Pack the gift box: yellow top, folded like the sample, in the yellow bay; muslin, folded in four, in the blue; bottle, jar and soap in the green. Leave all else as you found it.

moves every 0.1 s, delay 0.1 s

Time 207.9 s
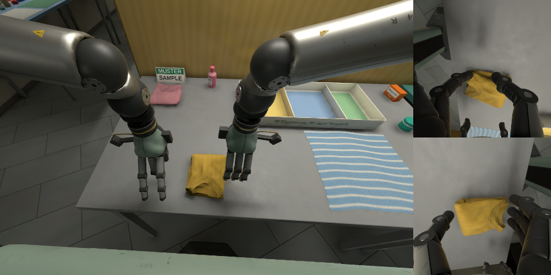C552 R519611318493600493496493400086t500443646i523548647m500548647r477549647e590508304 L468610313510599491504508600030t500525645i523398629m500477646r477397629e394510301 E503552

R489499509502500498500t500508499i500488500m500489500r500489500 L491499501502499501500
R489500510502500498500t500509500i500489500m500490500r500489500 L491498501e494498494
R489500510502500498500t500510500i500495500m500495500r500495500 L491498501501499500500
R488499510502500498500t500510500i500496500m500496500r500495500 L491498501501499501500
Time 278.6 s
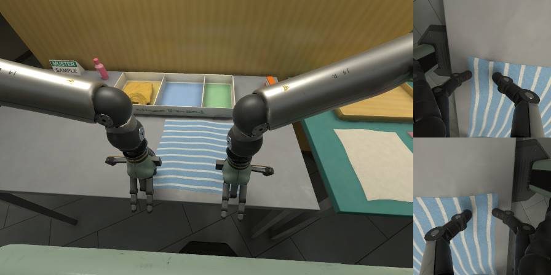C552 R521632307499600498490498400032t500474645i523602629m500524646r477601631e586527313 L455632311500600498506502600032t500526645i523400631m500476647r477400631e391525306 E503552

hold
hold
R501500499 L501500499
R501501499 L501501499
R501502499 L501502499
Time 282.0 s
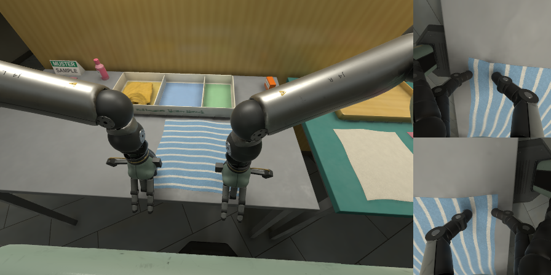C552 R521633308500600502491502400031t500474645i523602629m500523646r477601631e585527314 L455634311500600499506501600031t500525645i523400631m500476647r477400631e391527307 E503552

L500502499t500494500
Rt500506500m500495500 Lt500494500m500505500
Rt500506500m500495500 Lt500494500m500505500
Rt500505500m500495500 Lt500494500m500505500
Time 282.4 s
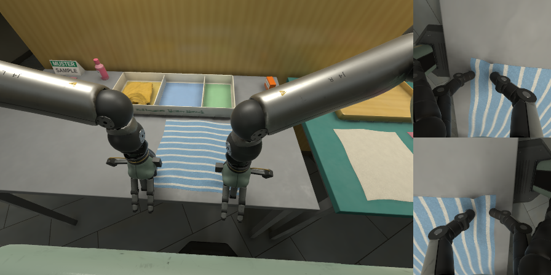C552 R521633308500600502491502400020t500480645i523602629m500518646r477600631e585527314 L455633312500600499506501600022t500521645i523400632m500482647r477401632e391526307 E503552

Rt500505500m500496500 Lt500494499m500505500
Rt500505500m500496500 Lt500494499m500505500
R500503499t500505500m500496500 Lt500494500m500505500
Rt500505500m500496500 Lt500495500m500505500
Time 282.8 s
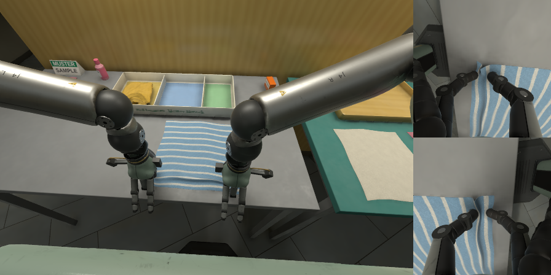C552 R521633308500600502491502400009t500486645i523602629m500513646r477600631e585527314 L455634311500600499506501600012t500516645i523400632m500487646r477401632e391526307 E503552

R501502499m500496501 Lt500495500m500504500
Rt500504501m500497501 Lt500495500m500505500
Rt500504501m500496501 Lt500495500m500505500
Rt500504500m500495500 Lt500495500m500505500
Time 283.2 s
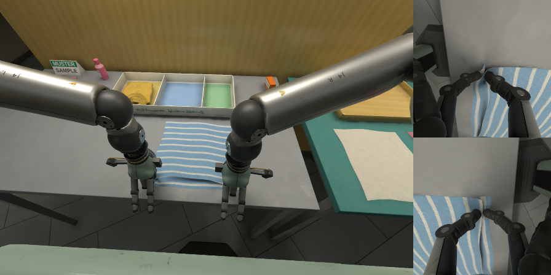C552 R521633308500600502491502400001t500490645i523602629m500509647r477600631e585527314 L455633311500600499506501600002t500512645i523400632m500492647r477401632e391526307 E503552

Rt500500499m500494500 Lt500495500m500505500
Rt500506497m500491496r500502498 Lt500494500m500506500
Rt500516492i500495504m500478488r500499500 Lt500497499m500502499
Rt500525487i500494505m500467478r500497503 Lt500488495i500499499m500516492r500498498
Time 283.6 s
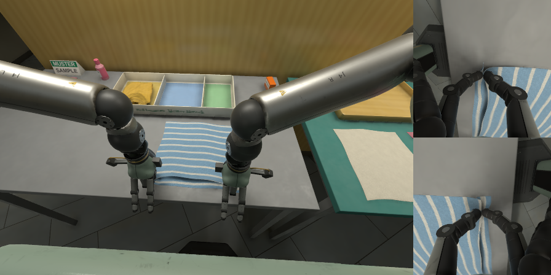C552 R521633308500600502491502400000t500490645i523601630m500507647r477599632e585527314 L455633312500600499506501600000t500511646i523400632m500494648r477401632e391526307 E503552

Rt500527485i500494505m500464475r500495504 Lt500478489i500501501m500530482r500501501
Ri500494505r500495504 L500502498t500472484i500505504m500539473r500504503
Ri500493505r500494504 Li500506505r500506505
R501502498i500493505 Li500507505r500506505
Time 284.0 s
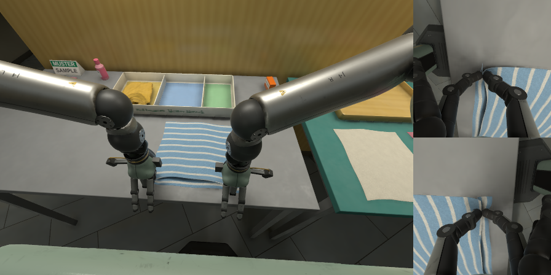C552 R521633308500600502491502400000t500491645i523594636m500507647r477593637e585527314 L455633311500600499506501600000t500510646i523405635m500494647r477405635e391526307 E503552

Ri500493504r500496503 Li500506504r500507505
Ri500493504r500495503 Lm500538474r500504503
Ri500493504 Li500505503r500502501
Ri500493504r500498501 Li500505503
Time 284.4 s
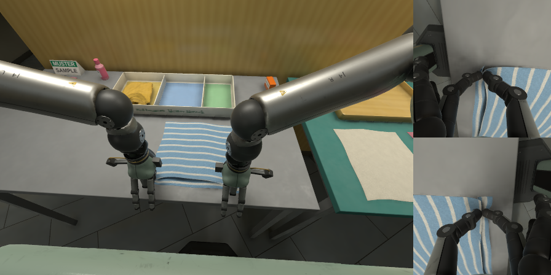C552 R521633308500600502491502400000t500491645i523585641m500507647r477586641e585527314 L455633311500600499506501600000t500510646i523411640m500494647r477411640e391526307 E503552

R501503499i500493503r500498501 Li500505503
Rr500497501 L500503498i500504502r500503502
Ri500497501 Li500503502r500505503
Rr500497502 L500502499i500503501r500504502
